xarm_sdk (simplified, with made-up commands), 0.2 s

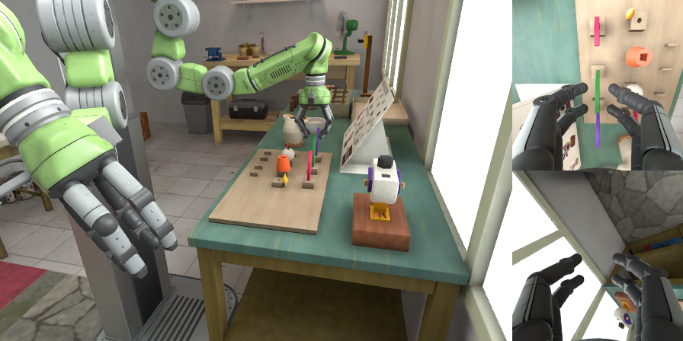R 410 -551 274, 57 -2 -82, -69 53 -49, 44, tips 19 -30 147, 18 30 146, -18 30 146, -18 -30 147. L 485 252 142, 2 -4 -100, -100 2 -2, 29, tips 18 23 147, 18 -22 146, -18 -22 146, -18 23 146. Base. Camera 611 -791 490, -27 87 -41, 96 28 -4
right.set_servo_cartesian([409.7, -550.7, 274.3, -149.2, 16.6, -117.5])
right.set_gripper_position(295)
right.move_thumb(18.7, -30.0, 147.0)
right.move_index(18.4, 29.7, 146.5)
right.move_middle(-18.4, 30.1, 146.5)
right.move_ring(-18.4, -30.1, 146.8)
left.set_servo_cartesian([485.0, 252.3, 142.1, -178.7, -2.5, -91.4])
left.set_gripper_position(198)
left.move_thumb(18.2, 23.1, 146.6)
left.move_index(18.4, -22.3, 146.3)
left.move_middle(-18.4, -22.5, 146.2)
left.move_ring(-18.4, 23.0, 146.4)
base.move(0.0, 0.0, 0.0)

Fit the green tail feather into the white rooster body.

right.set_servo_cartesian([409.6, -551.0, 274.0, -149.1, 16.6, -117.5])
right.set_gripper_position(299)
right.move_thumb(18.7, -30.3, 147.0)
right.move_index(18.4, 30.1, 146.5)
right.move_middle(-18.4, 29.7, 146.7)
right.move_ring(-18.4, -30.5, 146.6)
left.set_servo_cartesian([484.7, 252.5, 140.4, -178.7, -2.4, -91.4])
left.set_gripper_position(201)
left.move_thumb(18.2, 22.5, 146.9)
left.move_index(18.4, -22.7, 146.4)
left.move_middle(-18.4, -22.8, 146.3)
left.move_ring(-18.4, 22.6, 146.5)
base.move(0.0, -0.1, 0.0)
